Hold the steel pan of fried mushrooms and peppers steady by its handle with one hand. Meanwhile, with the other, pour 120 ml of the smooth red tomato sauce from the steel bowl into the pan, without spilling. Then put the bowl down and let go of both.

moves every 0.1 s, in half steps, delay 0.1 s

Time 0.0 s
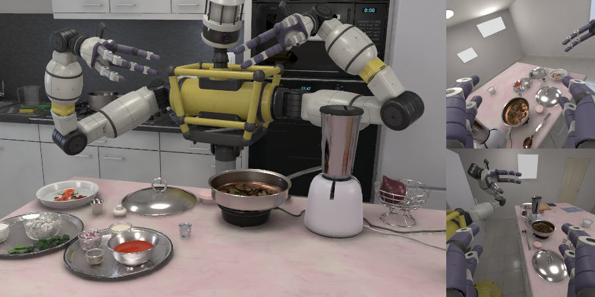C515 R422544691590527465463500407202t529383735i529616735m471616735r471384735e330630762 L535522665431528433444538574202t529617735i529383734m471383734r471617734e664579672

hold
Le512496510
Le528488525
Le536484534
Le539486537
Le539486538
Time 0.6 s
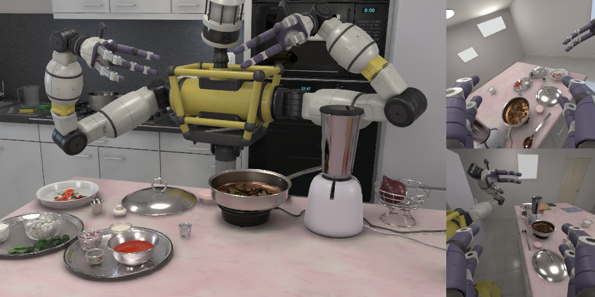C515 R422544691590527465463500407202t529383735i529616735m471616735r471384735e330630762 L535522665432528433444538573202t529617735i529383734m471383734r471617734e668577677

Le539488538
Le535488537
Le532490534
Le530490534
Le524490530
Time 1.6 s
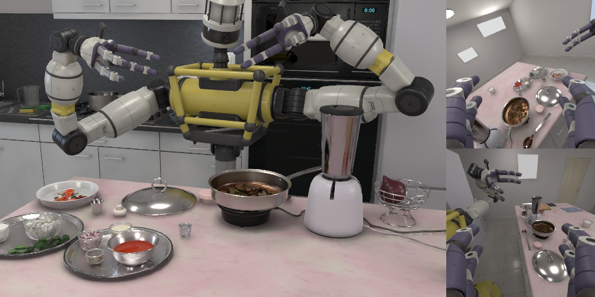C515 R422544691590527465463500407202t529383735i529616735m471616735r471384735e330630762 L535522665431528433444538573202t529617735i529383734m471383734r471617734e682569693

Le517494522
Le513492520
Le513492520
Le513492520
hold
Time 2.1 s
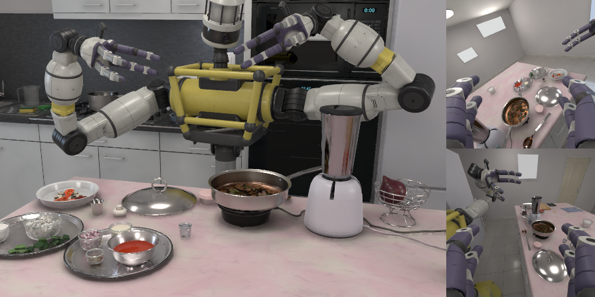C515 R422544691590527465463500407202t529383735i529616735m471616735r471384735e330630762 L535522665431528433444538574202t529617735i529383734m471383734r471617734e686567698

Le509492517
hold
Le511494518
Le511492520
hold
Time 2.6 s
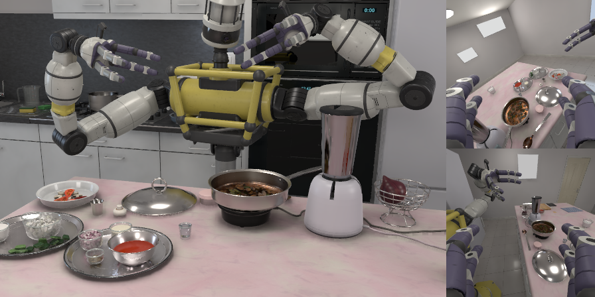C515 R422544691589527465463500407202t529383735i529616735m471616735r471384735e330630762 L535522665431528433444538574202t529617735i529383734m471383734r471617734e688565702

Le508494515
hold
Le510494515
hold
Le508492517
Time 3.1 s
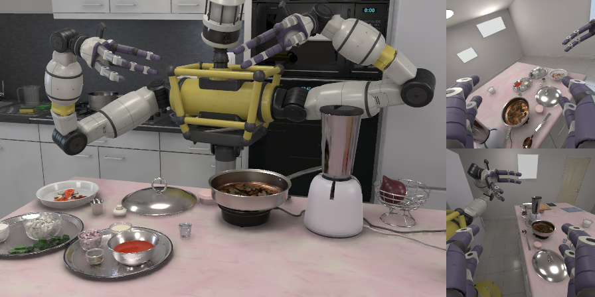C515 R422544691590527465463500407202t529383735i529616735m471616735r471384735e330630762 L535522665431528433444538574202t529617735i529383734m471383734r471617734e690563706

hold
Le508494515
hold
Le508492517
hold
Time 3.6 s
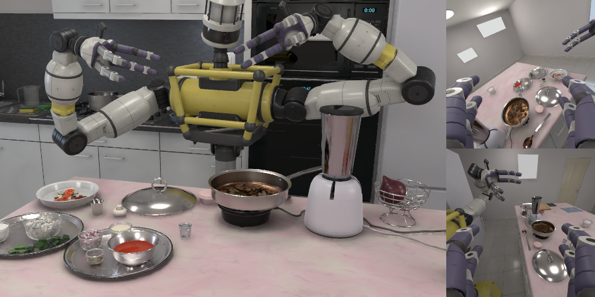C515 R422544691590527465463500407202t529383735i529616735m471616735r471384735e330630762 L535522665431528433444538574202t529617735i529383734m471383734r471617734e692561709

hold
Le502496507
hold
hold
hold
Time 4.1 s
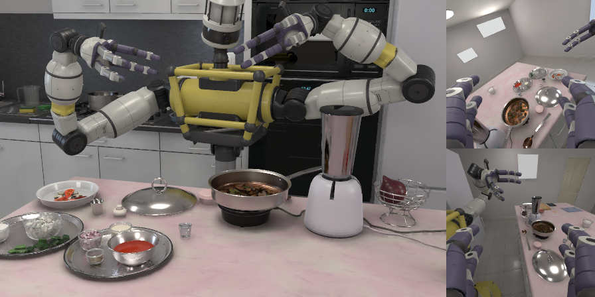C515 R422544692590527465463500407202t529383735i529616735m471616735r471384735e330630762 L535522665431528433444538574202t529617735i529383734m471383734r471617734e693560712

L499502498t500499500i500501500m500501500r500499500
L494506492502498501500t500488500i500512500m500512500r500488500
L487514481i500512500m500512500r500488500
L475526464506494500500t500490500i500511500m500511500r500489500e481488472
L465536448509492498500t500494500i500511500m500511500r500489500e467482455
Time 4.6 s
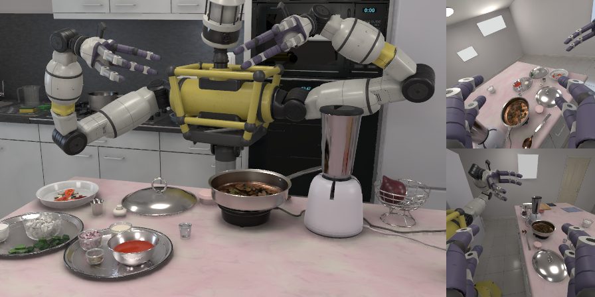C515 R422544691589527465463500407202t529383735i529616735m471616735r471384735e330630762 L533524662432529433443537573185t529606735i529395735m471395735r471605735e692559711

L454546436511490499500t500495500i500511500m500511500r500489500
L448554428510488501500t500494500i500511500m500511500r500489500
L447552426510486501500t500493500i500511500m500511500r500489500
L447554426511486499500t500492500i500511500m500511500r500489500
L447552426511488499500t500492500i500511500m500511500r500489500e449462460
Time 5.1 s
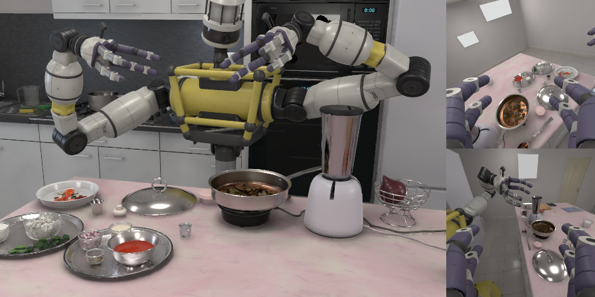C515 R422544691589528465463500407202t529383735i529616735m471616735r471384735e330630762 L520538643440537430435529571158t529595735i529411735m471411735r471589735e682552699

L447554426511488499500t500492500i500504500m500504500r500496500e447462459
L447552426510488501500t500491500i500504500m500505500r500495500e442468456
L447552424510486501500t500491500i500504500m500504500r500496500e440470455
L449552427510486501500t500501500e438474457
L449552427511488499500t500492500i500518500m500518500r500482500e436478456
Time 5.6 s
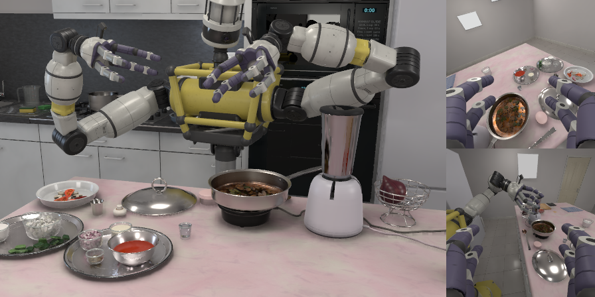C515 R422544691589528465463500407202t529383735i529616735m471616735r471384735e330630762 L506553622449547428427521565135t529581735i529421735m471421735r471579735e666542686

L449554425511488499500t500497500i500501500m500501500r500499500e432482455
L448552422510488501500t500495500e429486456
L447552424510488501500e427488458
L449552425510488501500e424492459
L447552424508486500500e422494460
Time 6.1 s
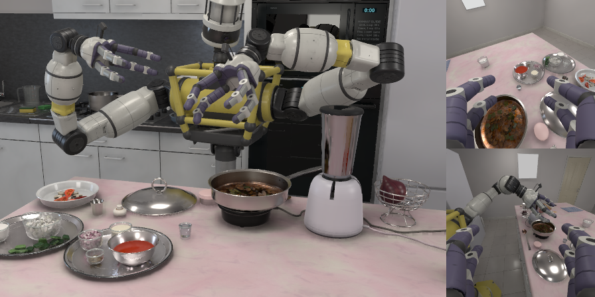C515 R422544691589528465463500407202t529383735i529616735m471616735r471384735e330630762 L492569601457556429420514559129t529578735i529423735m471423735r471577735e646537674

L447552424508488500500e421498462
L449552425508488500500e421502464
L450552423510488501500e419506464
L448550422510488501500e416510465
L448550422508488500500e413512468
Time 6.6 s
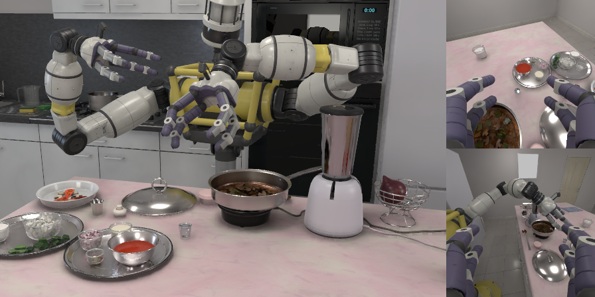C515 R422544691589528465463500407202t529383735i529616735m471616735r471384735e330630762 L479583583465564431414509551130t529578735i529423735m471423735r471577735e624537663

L447552424508488500500e412514472
L448552422508486500500
L448552422508486500500
L448550422508488502500
L450550423508488502500
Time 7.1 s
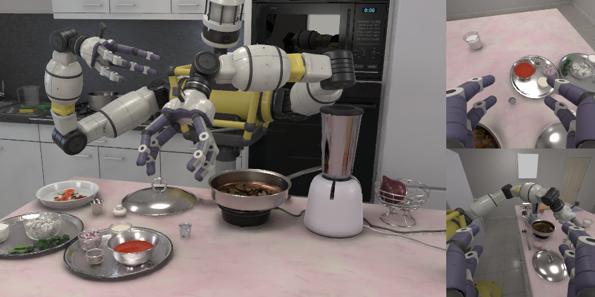C515 R422544691589528465463500407202t529383735i529616735m471616735r471384735e330630762 L463600560475573437408504540130t529578735i529423735m471423735r471577735e597542655

L450550423506488502500
L452544430504488501500
L461534441502490501500
L473520457500494500500
L483512472498496501500
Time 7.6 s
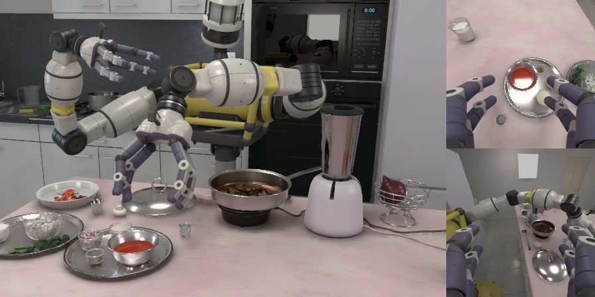C515 R422544691589528465463501407202t529383735i529616735m471616735r471384735e330630762 L452612543481579442405500531130t529578735i529423735m471423735r471577735e569552652

L494502486
L501498496496498501500
L502494499
hold
L499500498
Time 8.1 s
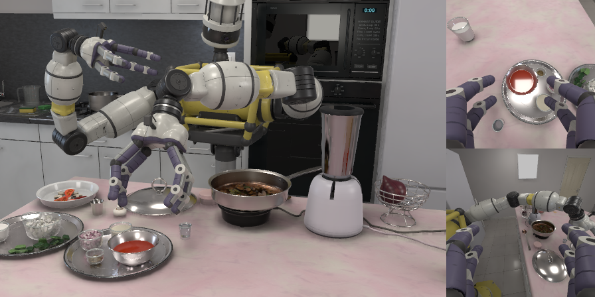C515 R422544691589527465463500407202t529383735i529616735m471616735r471384735e330630762 L450614540482579441404500529130t529578735i529423735m471423735r471577735e564554652

L496508491500500500500t500494500i500508500m500508500r500492500
L493516481502498499500t500497500i500503500m500503500r500497500
L487532465506496495500t500492500i500512500m500512500r500488500
L481544453508494494500t500500499i500499500m500499500r500502500
L481552451506494495500
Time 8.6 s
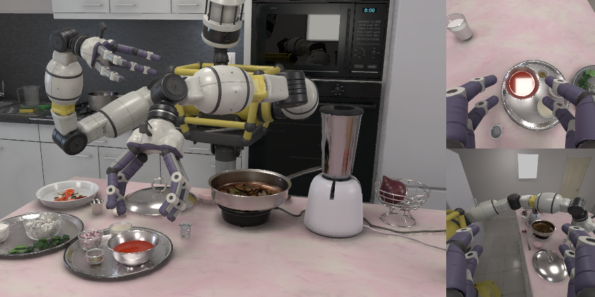C515 R422544691589527465463500407202t529383735i529616735m471616735r471384735e330630762 L448618535484581443404501528119t529573735i529428735m471428735r471572735e557558652

L482552455502494494500t500503500
L488548463499494496500m500497500
L489546474
L494538479494496498500
L496526484
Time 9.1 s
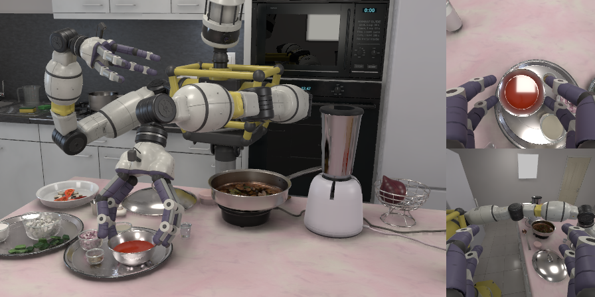C515 R422544691590527465463500407202t529383735i529616735m471616735r471384735e330630762 L445632525489585449403502525122t529574735i529427735m471426735r471574735e530572659

L496520491
L498516493
L500512494
L499510496500500500500
hold
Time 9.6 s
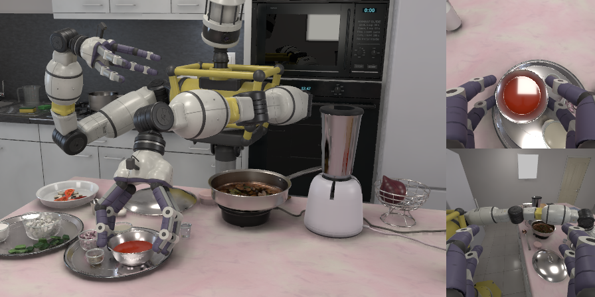C515 R422544692589527465463500407202t529383735i529616735m471616735r471384735e330630762 L444637523490584447403504524122t529574735i529426735m471426734r471574735e525576660

L499508498
Lt500499500i500501500m500501500r500499500
L497504497t500498500i500502500m500503500r500498500
L493500496501502504500t500495500i500508500m500508500r500492500
L490500497501504504500t500490499i500514499m500514499r500486499
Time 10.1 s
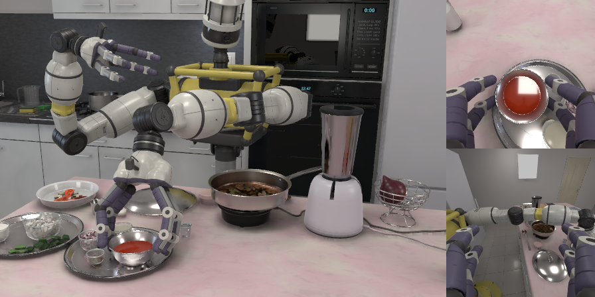C515 R422544691590527465463500407202t529383735i529616735m471616735r471384735e330630762 L444637523491584447403505524121t529573735i529427735m471427734r471574735e522577662

L493500496499504504500t500488499i500517499m500517499r500483499
L495504496t500502500i500496500m500496500r500503500
L497508497i500491501m500490501r500509501
L496510501t500507501i500489501m500489501r500510501
Lt500502500i500495500m500496500r500504500
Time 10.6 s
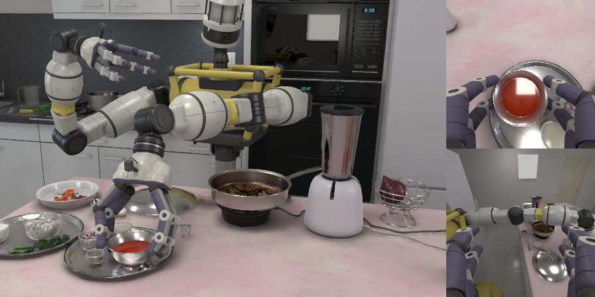C515 R422544691589527465463500407202t529383735i529616735m471616735r471384735e330630762 L443638522488584447403502526110t530569735i529433735m471433734r471567735e523577661

Li500500499r500503500
hold
hold
hold
hold
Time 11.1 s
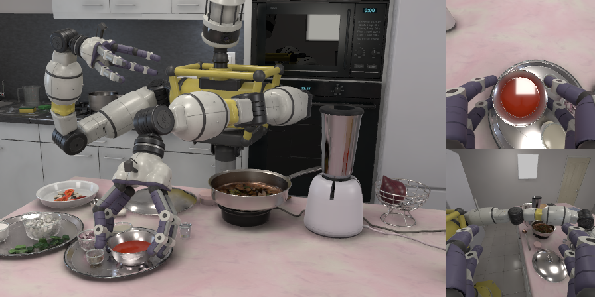C515 R422544691589527465463500407202t529383735i529616735m471616735r471384735e330630762 L442639522487584447403502526115t530571735i529430734m471429734r471570735e524577661

hold
Lt500492500i500509500m500509500r500492500
Lt500498500i500503500m500502500r500498500
Lt500495500i500507500m500507500r500492500
Lt500494499i500511499m500510499r500489499
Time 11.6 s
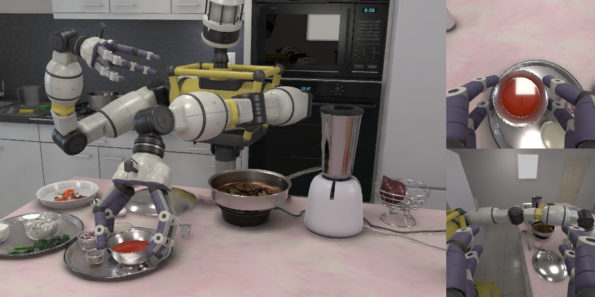C515 R422544691589527465463500407202t529383735i529616735m471616735r471384735e330630762 L442639522487584447403502526107t530567735i529434734m471434734r471567735e524577661

Lt500491499i500515499m500514499r500485499
Lt500492499r500490499
Lt500487499i500518499m500513499r500486499
Lm500512499
hold
Li500517498
L500496500
L500490500
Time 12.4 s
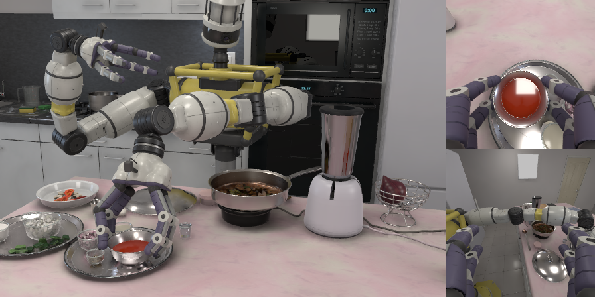C515 R422544691589527465463500407202t529383735i529616735m471616735r471384735e330630762 L442639522488584447403502526100t530563734i529437735m471441734r471559734e524577661

L501482502
L502474507
L503470505
L503472505
L501480504
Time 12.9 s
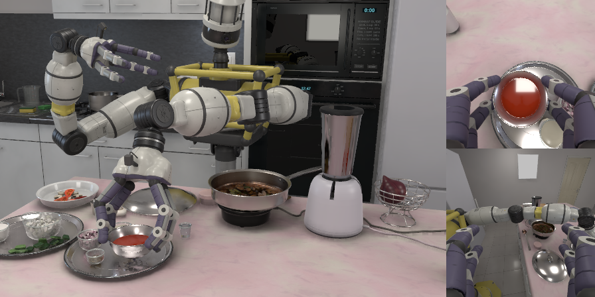C515 R422544691590527465463500407202t529383735i529616735m471616735r471384735e330630762 L443634523488584446403503526099t530562734i529437734m471441734r471559734e526574660

L502488501
L499496502
hold
hold
hold
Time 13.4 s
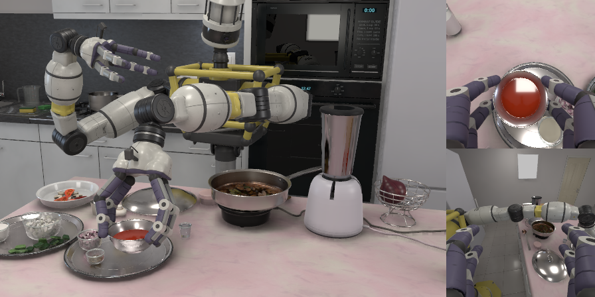C515 R422544691589527465463500407202t529383735i529616735m471616735r471384735e330630762 L443631524488584447403502526099t530562734i529438734m471441734r471559734e527573660

L501492504
L501486511
L505474520
L506468531
L507466546
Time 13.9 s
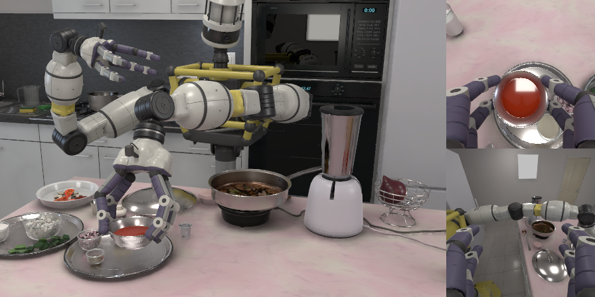C515 R422544691590527465463500407202t529383735i529616735m471616735r471384735e330630762 L443629526488583446403503526099t530562734i529438734m471441734r471559734e533570658

L509470561
L512480572e582452484
L515490577e576458489
L515498577e565470492
L513502577e555472497
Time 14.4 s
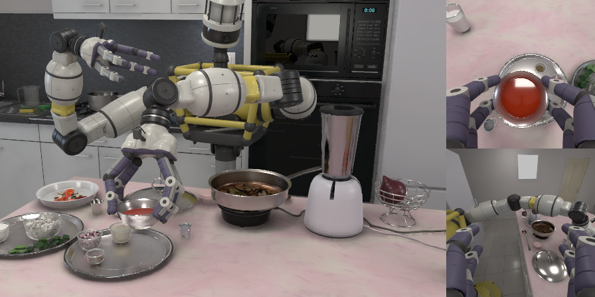C515 R422544691590527465463500407202t529383735i529616735m471616735r471384735e330630762 L445622543488582444403503525099t530562734i529438734m471441734r471559734e555557653

L512500574
L513500577
L512502574
L512510574
L510526565
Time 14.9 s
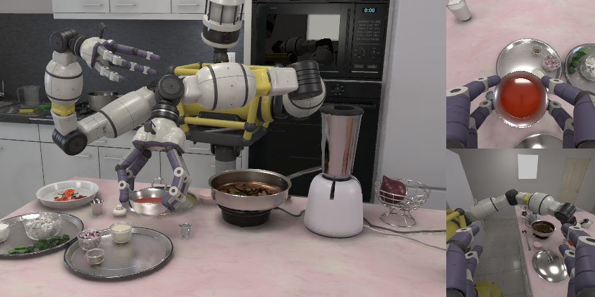C515 R422544691590527465463500407202t529383735i529616735m471616735r471384735e330630762 L448623562487582445403502526099t530562734i529438734m471441734r471559734e570550652

L508542557
L506552537
L503552520
L501542511
L500530506
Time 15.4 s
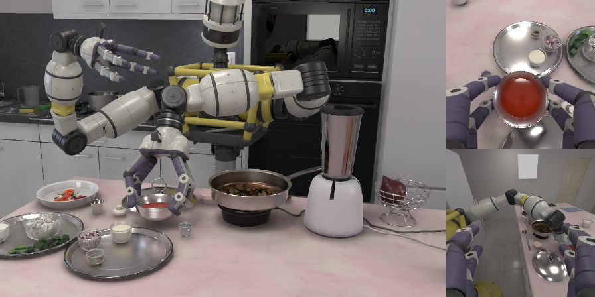C515 R422544691590527465463500407202t529383735i529616735m471616735r471384735e330630762 L451634577488583446403502526099t530562734i529438734m471441734r471559734e575551651

L501518504
L501514502
L499508502502500501500
L499502502
hold
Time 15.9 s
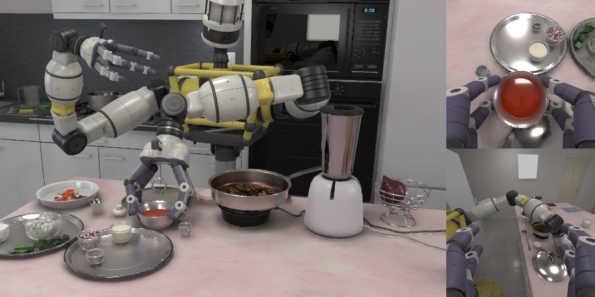C515 R422544691589527465463500407202t529383735i529616735m471616735r471384735e330630762 L451640578488584447403502526099t530562734i529437735m471441734r471559734e575554650

L500502500
Lt500492500i500513499m500510499r500491499
Lt500497500i500504500m500503500r500497500
Lt500501500i500499500m500499500r500501500
L500502500t500503500i500497500m500497500r500503500
Lt500505500i500495500m500495500r500505500
Lt500517500i500483500m500480500r500520500
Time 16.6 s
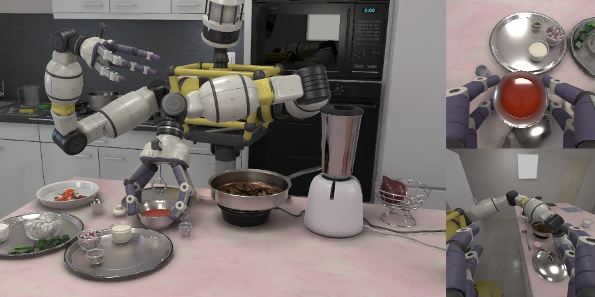C515 R422544691589527465463500407202t529383735i529616735m471616735r471384735e330630762 L451640578487584447403502526105t530565735i529435735m471439734r471561734e575554650

Lt500519499i500481499m500478500r500528499
Lt499513500i500487500m500484500r500529499
Lt499504500r500520498
hold
Lt500499500r500503500
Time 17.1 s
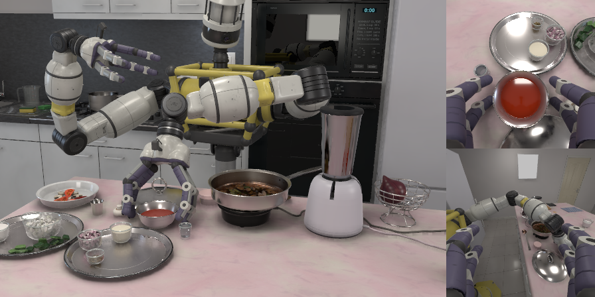C515 R422544691589527465463500407202t529383735i529616735m471616735r471384735e330630762 L451640578487584447403502526141t529584735i529417735m471418735r471593733e575554650

Lr500492501
Lr500488502
Lr500488501
Lr500491501
Rt500506500i500494500m500494500r500506500 L500500500t500497500i500505500m500506500r500492500
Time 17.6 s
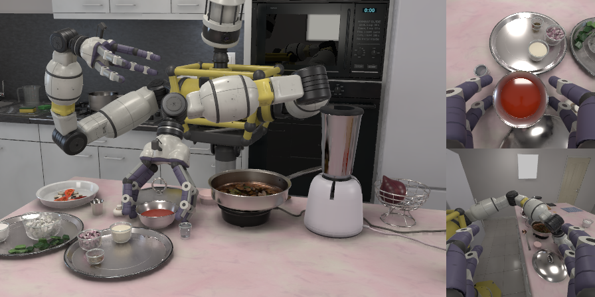C515 R422544691589527465463500407202t529383735i529616735m471616735r471384735e330630762 L451640578487584447403502526140t529582735i529417735m471418735r471586734e575554650

Rt500512500i500488500m500488500r500512500 L501490504t500490500i500511500m500512500r500487500
Rt500511500i500489500m500489500r500511500 L504476509t500490500i500511500m500512500r500487500
Rt500509499i500489499m500489499r500511499 L505454518t500492500i500511500m500512500r500487500e512470510
R500500500t500506500i500489500m500489500r500511500 L509434526t500495500i500512500m500512500r500488500e513458514
R502506492502502501500t500505500i500489500m500489500r500511500 L517418534501502496500t500496500i500512500m500512500r500488500
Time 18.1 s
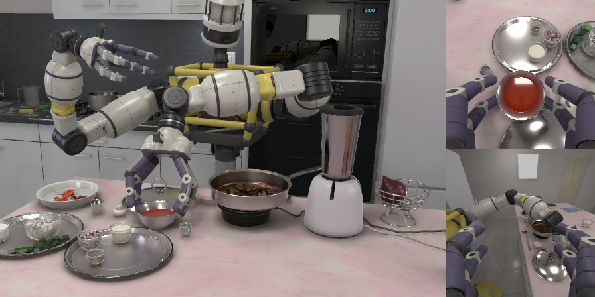C515 R422544691590527465463500407181t529397735i529603735m471603735r471397735e330630762 L452634580487584447403502526119t529572735i529428735m471430734r471569734e577551651

R505512483503506503500t500506500i500488500m500488500r500512500 L526408539502504494500t500492500i500512500m500499500r500501500
R512524468505510506500t500507500i500489500m500489500r500511500 L540408541502504492500t500489500i500512500
R516534453508516507500t500508500i500489500m500489500r500511500 L548418543503506490500t500488500i500512500
R521546435510520509500t500509500i500495500m500495500r500505500 L558424542504508487500t500488500i500512500
R523552428512524510500t500509500i500495500m500495500r500505500 L569432543505508483500t500488500i500505500e543454523
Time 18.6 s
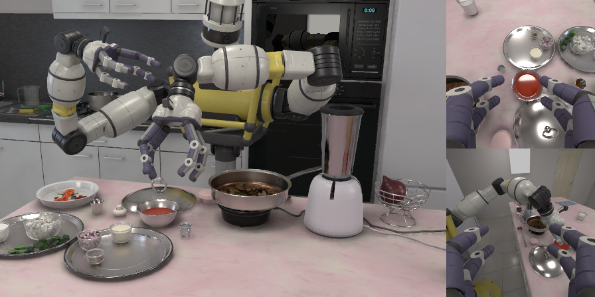C515 R424549684586532460457503410152t529407735i529585735m471585735r471415735e330630762 L460611591488584447405506530087t529559735i529447735m471432735r471567734e586538656

R524554424512526510500t500509500 L577440542504510480500t500488500i500506500e545456524
R523554423511526512500t500500501i500494500m500494500r500506500 L583446543504512478500t500499500i500504499m500506500r500494500e550464523
R523554423513526512500t500509501i500480500m500480500r500520500 L588458541504512478500t500497499i500511498m500513499r500487499e552474522
R525556422513526512500t500500499i500499500m500499500r500501500 L591466537505512476500t500497500i500502500m500510500r500490500e552478522
R525556422511526512500t500512499i500490500m500490500r500510500 L593472538505514474500t500496500m500512500r500488500e552480522
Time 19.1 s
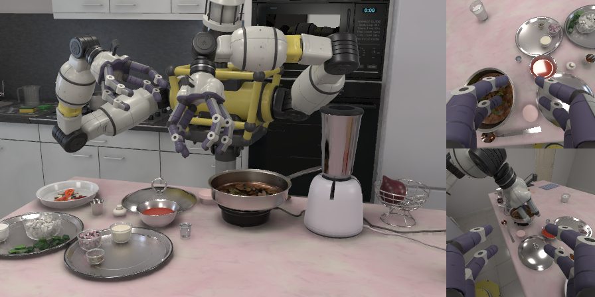C515 R430564663572545447438509422132t529417736i529575735m471575735r471425735e332626758 L481595603496586449411521541065t529548734i529457734m471437734r471562734e601528662

R523552423509528511500t500499499i500511500m500511500r500489500 L596474536505514474500i500496501m500512501r500489501e552482522
R525554422511528512500 L599478538505514474500m500512500r500488500e554486522
R526552424511526512500 L598484535505512474500t500497500i500503500m500502500r500498500e552490522
R526558420511526512500 L600488536506514473500t500493499i500509498m500505499r500495499e554494522
R524556419511526512500 L601494534506514473500t500499500i500501500m500503500r500498500e554496522
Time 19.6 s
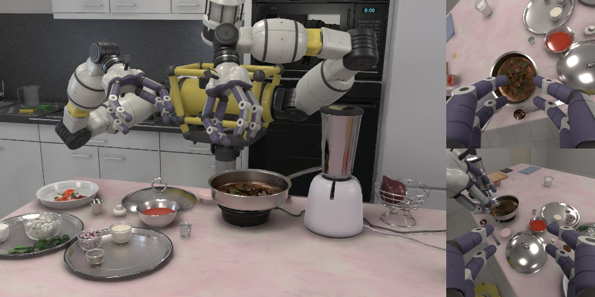C515 R437582639551560439419510442133t529421734i529579735m471579735r471421735e339619749 L511588614508586450426539555059t529542734i529458735m471452735r471547734e619525669

R526554420511526512500 L601496534506514473500t500503500i500496500r500497500
R525552422511526512500e553476455 L601500534506514473500i500494501
R525556422511526512500e560476453 L601504534506514473500
R525554422511526514500e564474454 L599508531504514472500e555504527
R526554420511526514500 L601512532505514470500e555488541
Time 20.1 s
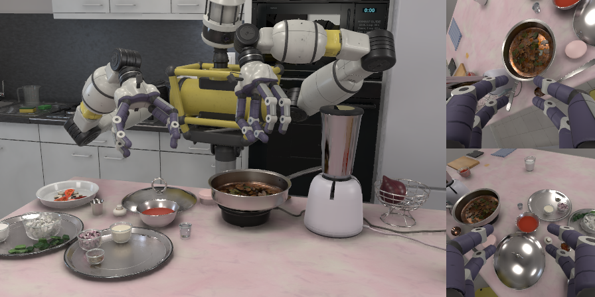C515 R443598617531573438408507463134t529420734i529580735m471580735r471420735e353613737 L538588624519584450447552567062t529544734i529457734m471456734r471544734e637526676

R527554422509526511500 L601516532504514472500e557492542
R522548431507524510500 L590516528505512476500e552510530
R519540441505520510500 L577516523506512479500e544518519
R514526460502514507500 L554514514505508483500
R507514477501508504500 L531508509503502488500
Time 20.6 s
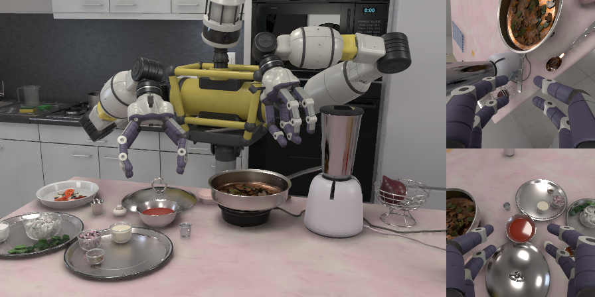C515 R448611598512581442402502482134t529420734i529580735m471580735r471420735e372605725 L563592631529580448469560574062t529544734i529457734m471456734r471544734e654529685

R499506489 L513504506
hold
L502500499
hold
hold
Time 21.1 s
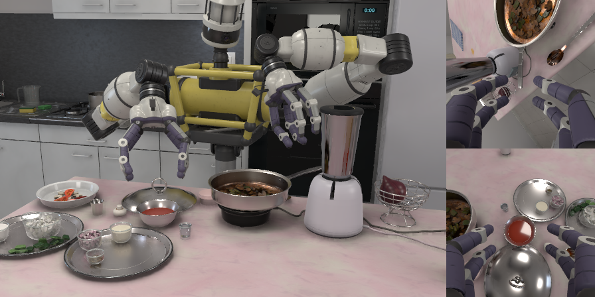C515 R449613596509581442401500484134t529420734i529580735m471580735r471420735e376603724 L566592632532579449471560575062t529544734i529457734m471456734r471544734e656530686

hold
R502506494502500501500t500505500i500498500m500498500r500502500 L503508497t500496500i500505500m500505500r500491500
R504514487508498502500t500511500i500489500m500489500r500511500 L507516490
R508530471516496503500t500505500i500497500m500497500r500503500 L516530480t500496500i500505500m500505500r500496500
R507542460520496504500t500509500i500488500m500488500r500512500 L523542471t500496500i500505500m500505500r500497500
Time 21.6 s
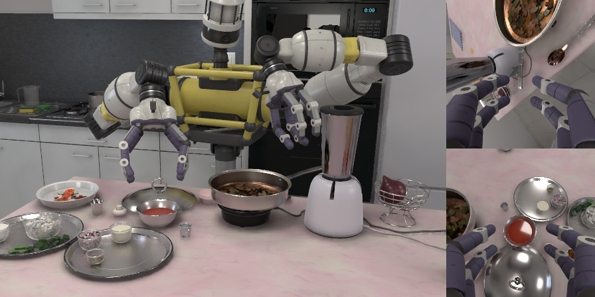C515 R449615594509583446401500483121t529428734i529574735m471574735r471426735e378602723 L567594630533579449471560575054t529540734i529461734m471460734r471537734e656531685

R511554455522494504500t500496500i500503500m500503500r500497500 L527554464t500496500m500504500
R511558455521494506500 L526558462t500501500i500501500m500501500r500501500e525536499
R508560465515496505500 L525554464t500498500i500504499m500504499r500495499
R505552474505500504500 L521546471i500501500m500501500r500499500
R501542484 L514536479t500496499i500505499m500505499r500495499
